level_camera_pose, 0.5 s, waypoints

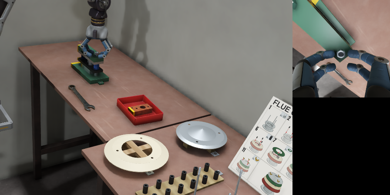R -157 669 1677, -1 100 0, 99 1 -14, 28, tips 18 -22 131, 18 22 130, -18 22 130, -18 -21 131. Camera 1650, 5 45 89, 99 -10 0
R461667669499600500599501486028t500500500i500500500m500500500r500500500

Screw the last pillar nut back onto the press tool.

R465667671499600500555500583028
